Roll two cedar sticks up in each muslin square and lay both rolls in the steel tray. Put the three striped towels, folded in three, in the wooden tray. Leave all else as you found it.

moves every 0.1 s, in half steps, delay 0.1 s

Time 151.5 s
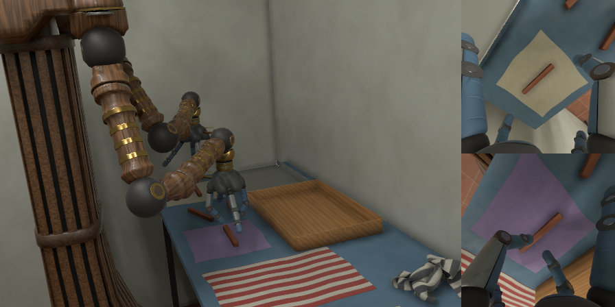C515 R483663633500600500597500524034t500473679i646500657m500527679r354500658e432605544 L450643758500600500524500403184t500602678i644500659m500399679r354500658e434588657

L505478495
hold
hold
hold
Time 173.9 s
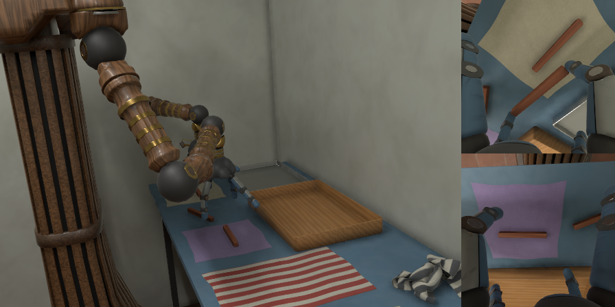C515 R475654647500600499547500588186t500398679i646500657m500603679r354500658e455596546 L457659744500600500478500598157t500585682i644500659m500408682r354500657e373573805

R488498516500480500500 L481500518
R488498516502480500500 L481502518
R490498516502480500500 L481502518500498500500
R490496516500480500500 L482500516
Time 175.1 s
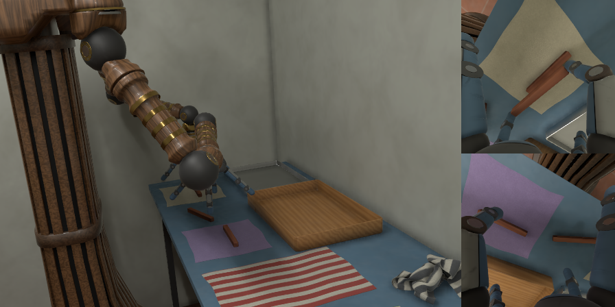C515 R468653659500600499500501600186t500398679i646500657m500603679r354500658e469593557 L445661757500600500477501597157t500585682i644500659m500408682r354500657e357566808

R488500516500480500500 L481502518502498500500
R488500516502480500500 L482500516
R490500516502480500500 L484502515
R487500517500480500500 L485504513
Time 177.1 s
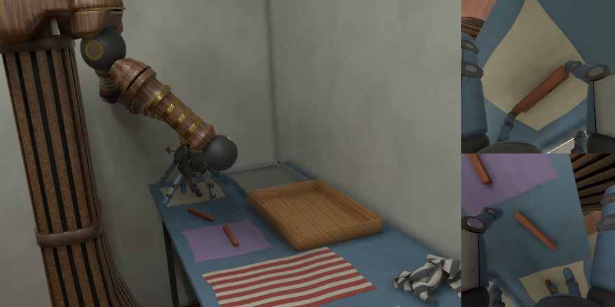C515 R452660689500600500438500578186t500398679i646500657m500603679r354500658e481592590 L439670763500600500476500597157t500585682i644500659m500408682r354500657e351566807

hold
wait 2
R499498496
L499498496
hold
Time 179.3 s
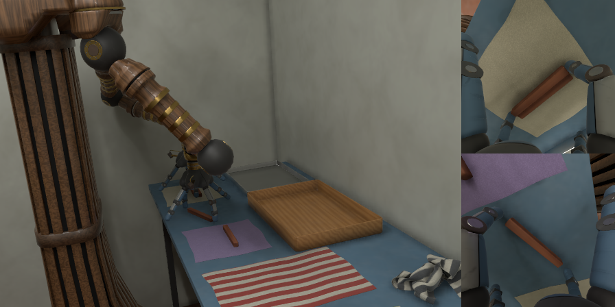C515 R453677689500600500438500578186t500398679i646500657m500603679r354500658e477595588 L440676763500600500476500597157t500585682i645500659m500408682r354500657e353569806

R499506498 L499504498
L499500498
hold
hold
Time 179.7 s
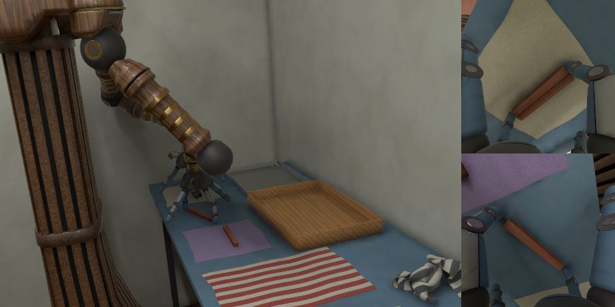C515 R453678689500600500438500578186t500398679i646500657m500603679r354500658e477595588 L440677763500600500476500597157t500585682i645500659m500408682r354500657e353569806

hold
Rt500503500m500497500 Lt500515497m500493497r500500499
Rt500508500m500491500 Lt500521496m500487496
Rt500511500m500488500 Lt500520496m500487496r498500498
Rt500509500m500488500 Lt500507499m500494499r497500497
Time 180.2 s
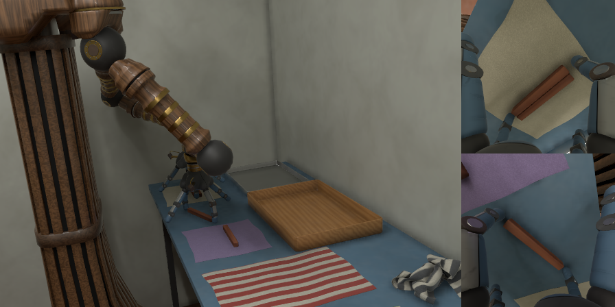C515 R453678689500600500438500578169t500406679i646500657m500594679r354500658e477595588 L440677763500600500476500597187t500605678i645500659m500398679r358500661e353569806

Rt500506500m500495500 Lt500500501r497500497
Rt500505500m500495500 Lt500497501m500501501r496500496
Rt500495501m500496501 Lt500497500
Rt500499501i497500502m500489501r502500502 Lt500498500m500501500r495500496
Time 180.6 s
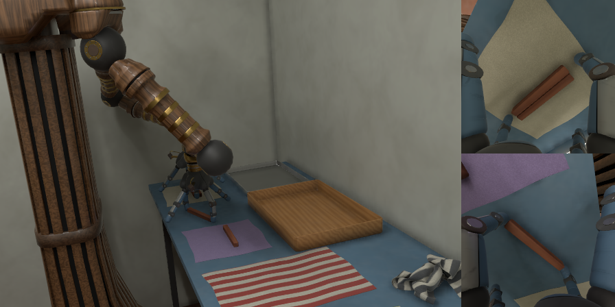C515 R453678689500600500438500578159t500410679i646500657m500588679r354500658e477595588 L440677763500600500476500597187t500603679i645500659m500397679r358500661e353569806

Rt500505501i493500506m500483501r507500506
Rt500512501i492500506m500480500r510500508
Rt500513500i492500506r509500507 Lr499500499
Ri492500506r508500506
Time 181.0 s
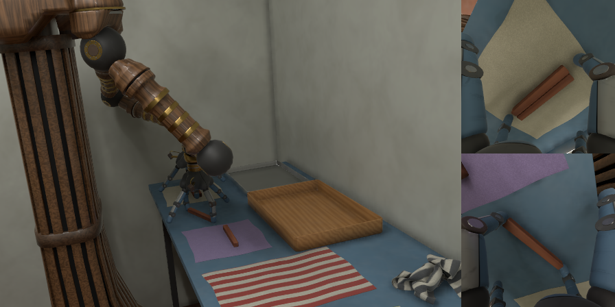C515 R453678689500600500438500578155t500409679i637500664m500583679r363500665e477595588 L440677763500600500476500597186t500603679i645500659m500397679r354500657e353569806

Rt500511501i492500505m500484500r508500505
Rt500509501i492500505m500486500r508500505
Rt500507501i492500505m500488500r508500505
R499496498t500505500i492500505m500492500r507500504 L499496498
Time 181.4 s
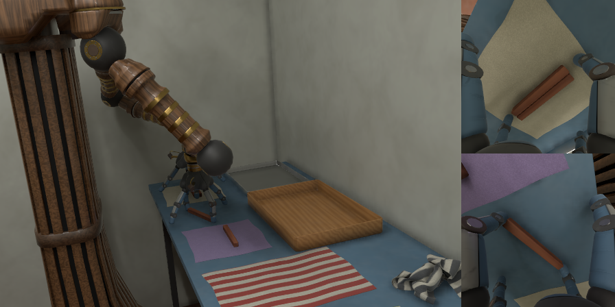C515 R453678689500600500438500578155t500409679i628500671m500584679r373500672e477595588 L440677763500600500476500597185t500603679i645500659m500397679r354500657e353569806

R499480498t500504500m500493500r503500501 L499480498
R498462500t500504500i501500500m500494500r499500499 L498462500
R498454500t500503501i506500497m500495500r494500496 L498456500
R499454498i508500495m500496500r492500495 L499456498
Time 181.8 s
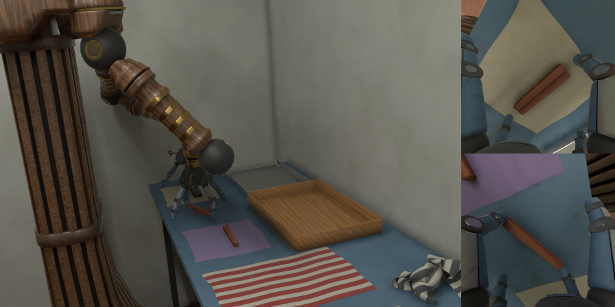C515 R453671689500600500438500578156t500408679i626500672m500584679r375500672e479594588 L440670764500600500476500597185t500603679i645500659m500397679r354500657e352566807

R499456498t500505501i507500495m500494500r492500495 L499456496
R499458498t500509500i503500498m500489500r497500498 L500460498e497488505
R499474498t500513501i496500502m500483500r504500503 L500476498
Rt500513501i492500505m500482500r508500505 L499492498
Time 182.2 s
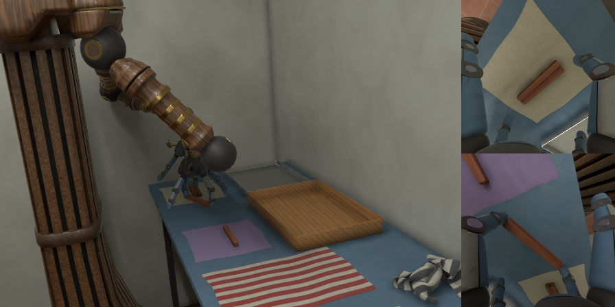C515 R453663689500600500438500578155t500409679i629500670m500584679r371500670e480592588 L440662763500600500476500597185t500603679i645500659m500397679r354500657e351563809

Rt500512501i492500505r508500505
Rt500509501i491500505m500486500r508500504
Rt500505500i494500503m500491500r506500503 L499498496t500497500i501500499m500503500
R503498488500502500500t500504500i499500500m500493500r501500501 L505496489t500492500m500508500
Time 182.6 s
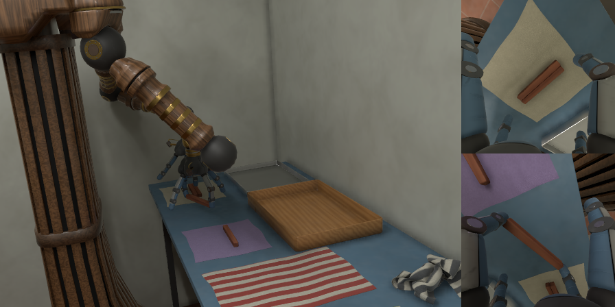C515 R453663689500600500438500578155t500409679i620500675m500584679r379500675e480592588 L440662763500600500476500597184t500602679i644500659m500398679r354500657e351563809

R507496479500506500500t500503500i505500497m500494500r495500497 L513494483t500489500m500512500
R512496468500508500500i510500495m500495500r491500495 L521490474t500491500i502500498m500512500
R516496459500510500500t500507501i510500495m500491500r491500495 L525488467t500494500m500512500
R519496457500510500500t500512501i503500498m500486500r497500498 L528488464t500495500m500512500
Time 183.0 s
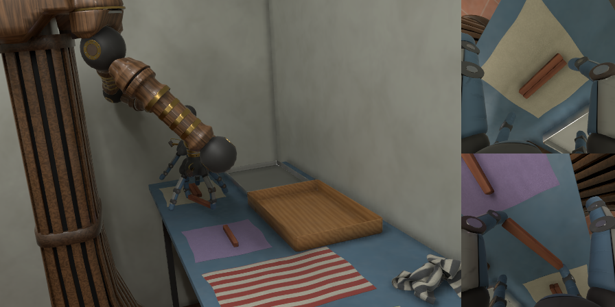C515 R456662682500600500443500582156t500408679i630500670m500583679r371500671e480591581 L445661758500600500476500597157t500590679i643500660m500413679r354500657e357566808

R517496457500510500500t500514501i498500501m500482500r505500502 L528488462t500495500m500512500
R517496457500510500500i496500503r507500504 L528488464t500493500m500512500
R517494457498510500500i493500504r509500505 L527488466t500492500m500512500
R519494457498510500500t500511501i495500503m500483500r507500504 L530490464t500491500m500512500
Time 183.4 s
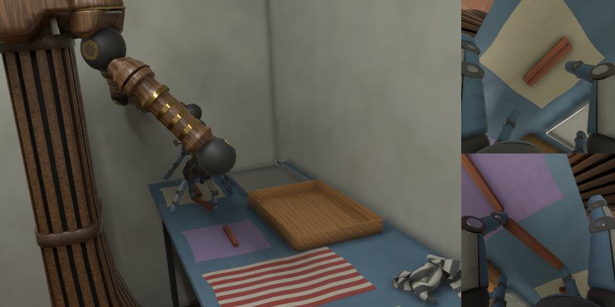C515 R460661673500600500449500586155t500409679i626500673m500583679r377500674e479589571 L451658750500600500476500597134t500581679i643500660m500428679r354500657e366570807

R516496459500510500500t500508501i498500501m500488501r506500503 L529490466t500492500m500512500
R517496457500510500500t500506501i499500500m500491501r503500501 L528488464t500492500m500512500
R517496457498510500500t500504500i501500499m500493500r498500499 L528488462t500492500m500512500
R517498457498510500500t500506500i502500498m500491500r493500496e488494458 L526490461t500489500m500512500e539524483
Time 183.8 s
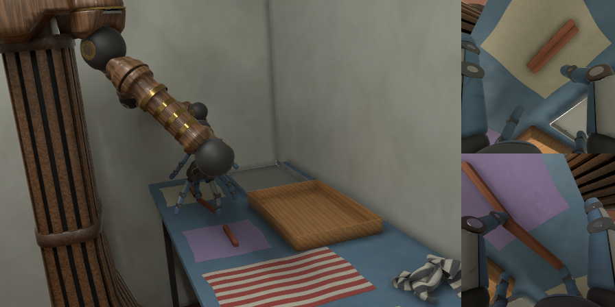C515 R464661664500600500456500590156t500408679i623500674m500584679r382500676e478587561 L458656743500600500476500597108t500571679i643500660m500443679r354500657e376574805

R519500457500510500500t500511501i501500499m500485500r494500497 L526492463t500488500m500512500
R517502457500508500500t500513501i497500501m500482500r499500500 L526494463t500488500m500512500
R517502457500508500500i495500503r504500502 L526496461t500488500m500512500
R517502457500508500500i494500503m500481500r506500503 L526498461t500488500m500513500
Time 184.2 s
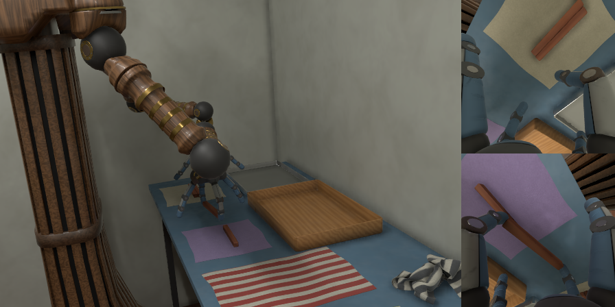C515 R469661653500600500464500593155t500409679i620500675m500583679r380500675e475584551 L465655734500600500476500597074t500553679i643500660m500459679r354500657e385578801

R517504457498508501500r505500502 L526498461t500488500m500513500
R518504459498508500500 L527498459t500488500m500511500
R518504459500508500500i498500501r502500501 L524498461t500488500m500506500
R517506457500508500500 L524498463t500488500m500504500
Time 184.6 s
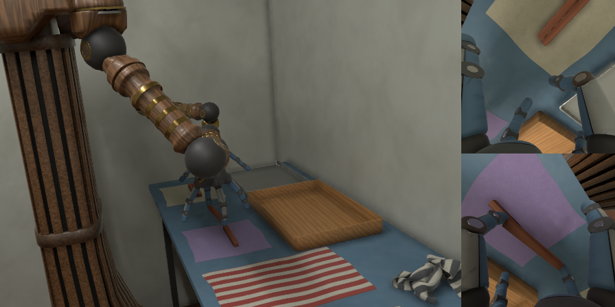C515 R472662645500600500469500595155t500409679i617500676m500583679r384500676e472581542 L471655726500600500476500597049t500539679i643500660m500470679r354500657e394582796

R517506457500506500500 L524498461t500494500m500502499
R516506459500506500500 L524498461t500498498i502500498m500507497r502500502
R516508461500508500500 L524500461t500498500i503500497m500501500r501500500
R511520472500506500500 L524500461t500498500m500501500
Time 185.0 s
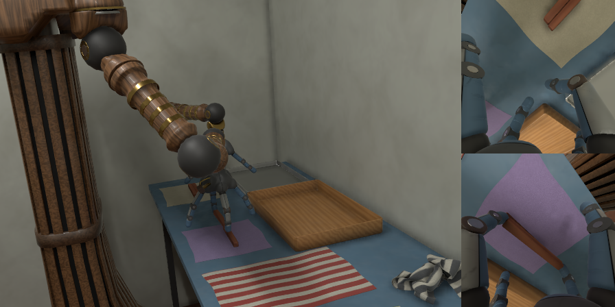C515 R477665635500600500475500597155t500409679i616500677m500583679r384500677e469577534 L477655716500600500476499597038t500532678i642500661m500474678r356500660e403585791

R504532483500504500500 L523498465t500495499i502500498m500505498r501500501
R502532492 L518498469t500491496i497500502m500511494r502500502
R499522498 L512498478t500500501i504500496m500497501r495500496
R498510501 L506500491t500501501i505500496m500498501r497500497
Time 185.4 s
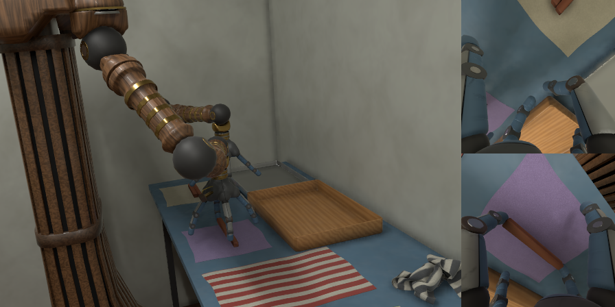C515 R478671634500600500476500597155t500409679i616500677m500583679r384500677e467578533 L481655710499600501476499597026t500526677i638500665m500481675r358500661e410587786

Lt500498499i503500497m500502499r501500500
L498498501t500500501i505500496m500495502r496500496
Li504500496r495500496
Lr495500496
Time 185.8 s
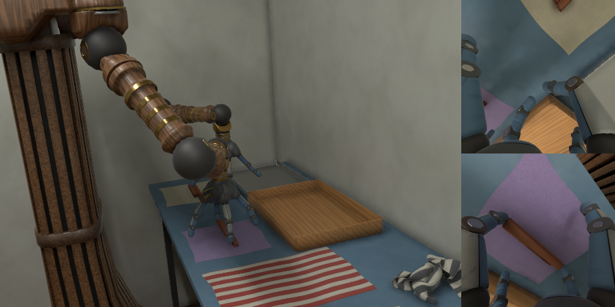C515 R477671634500600500476500597155t500409679i616500677m500583679r384500677e467578533 L481655710500600500476500597035t500528679i644500659m500474678r357500661e410587786

Lr495500496
hold
hold
L498498501r498500498
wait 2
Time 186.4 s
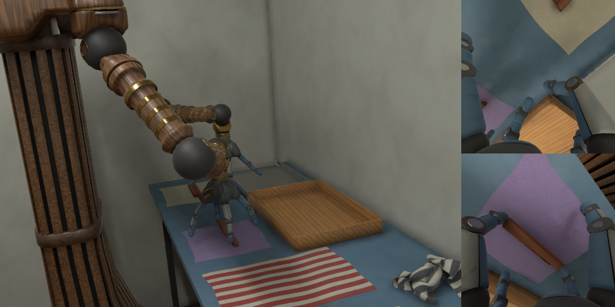C515 R478671634500600500476500597155t500409679i616500677m500583679r384500677e467578533 L481655711500600500476500597036t500528679i646500657m500472679r356500659e410587786

L498500500r497500497
R498500500
R498504500
R498508500
R498510500
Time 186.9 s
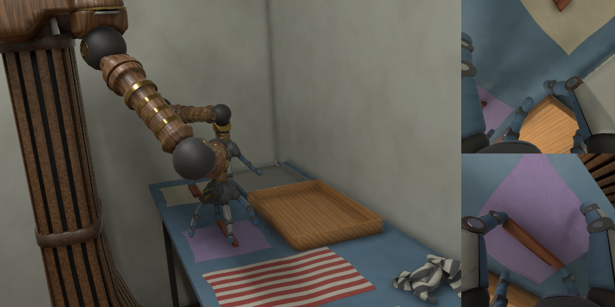C515 R478672634500600500476500597155t500409679i616500677m500583679r384500677e467579533 L481655710500600500476500597036t500528679i646500657m500472679r356500660e410587786

R498512500
R498512500
R498512500
R498512500
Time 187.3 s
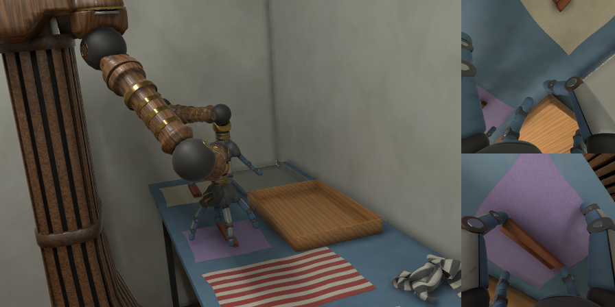C515 R478676634500600500476500597155t500409679i616500677m500583679r384500677e466580534 L481655710500600500476500597036t500528679i646500657m500472679r356500660e410587786

R498510500
R500508500
R500504500
R498500500
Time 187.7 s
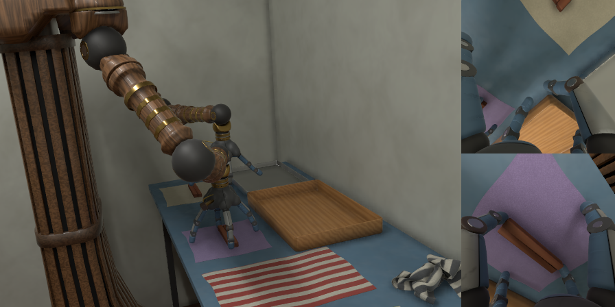C515 R478677634500600500476500597155t500409679i616500677m500583679r384500677e466580534 L481655710500600500476500597036t500528679i646500657m500472679r356500660e410587786

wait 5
R498498501
hold
hold
hold
Rt500506501m500491501
Rt500499500m500500501
Rm500501500
Rt500499500m500501500
Rt500498500m500502499
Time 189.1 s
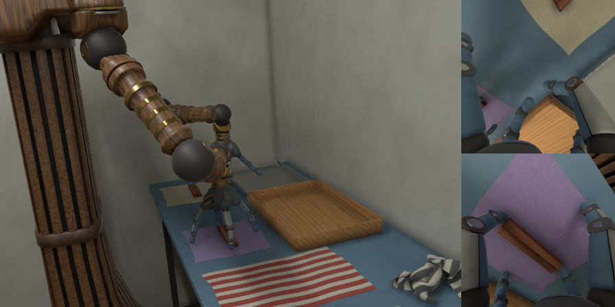C515 R478677634500600500476500597158t500407679i616500677m500585679r384500677e466580534 L481655710500600500476500597036t500528679i646500657m500472679r356500660e410587786

Rt500497501m500502500
Rt500491501i512500494m500512500r488500494
Rt500489500i519500489m500515500r483500491
Ri522500486r480500488
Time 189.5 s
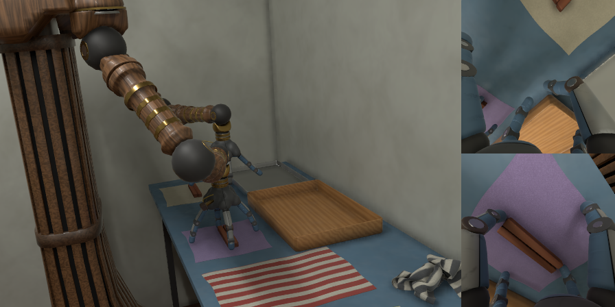C515 R478677634500600500476500597174t500400680i623500674m500593679r378500674e466580534 L481655710500600500476500597036t500528679i646500657m500472679r356500660e410587786

Rt500498499i516500489r484500489
Rt500501500i511500491m500502500r487500490
Rt500503500i506500495r492500493
Rt500503500i504500497
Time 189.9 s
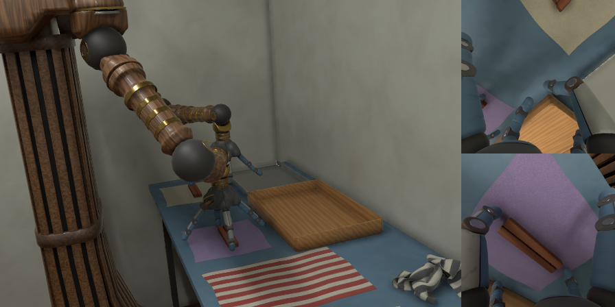C515 R478677634500600500476500597186t500396679i643500660m500602679r357500661e466580534 L481655710500600500476500597036t500528679i646500657m500472679r356500660e410587786

Rr498500498
hold
R498490500r499500499
R498472500e501498496
